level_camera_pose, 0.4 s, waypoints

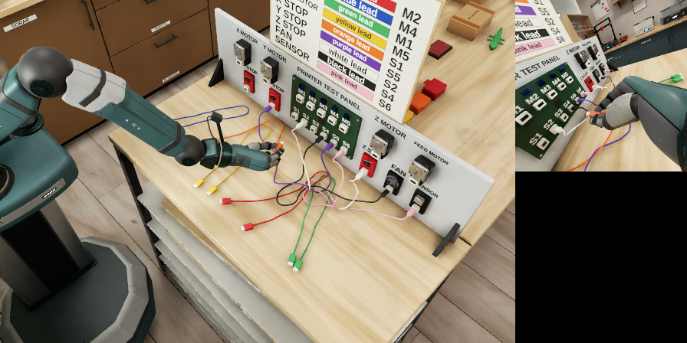R 44 908 791, 64 39 66, 72 0 -70, 2, tips 15 34 125, 16 56 126, 7 45 65. Base. Camera 1009, -1 78 62, 100 1 0
R511727448564539566572500430002t500500500i500500500m500500500 B500500500

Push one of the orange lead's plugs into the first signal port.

R511727448564539566572500430000t500509498i501492497 B469500500
